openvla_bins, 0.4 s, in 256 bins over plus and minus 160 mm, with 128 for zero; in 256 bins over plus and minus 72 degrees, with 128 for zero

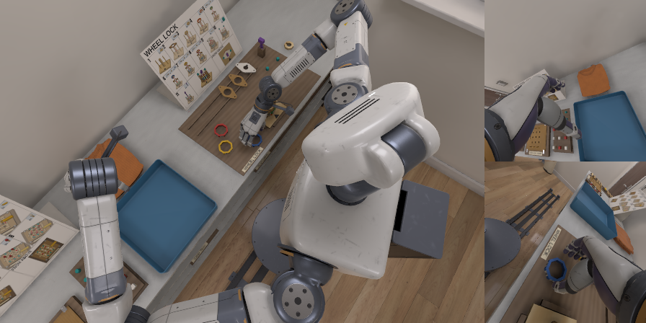R 53 -104 1084, 4 34 94, -61 75 -25, 68, tips 15 5 124, 21 89 126, 4 88 126, -13 89 122, -27 87 110. L -349 48 672, 3 33 94, 94 32 -15, 96, tips 15 12 123, 21 -106 124, 4 -106 125, -13 -107 122, -28 -104 102. Base. Camera 1880, -3 -33 -94

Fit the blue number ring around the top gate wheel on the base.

129 134 142 129 127 127 182 128 128 128 128 128 128 128 128 128 128 128 128 128 128 128 128 128 128 128 128 128 255 128 128 128 128 128 128 128 128 128 128 128 128 128 128 128 128 128 128
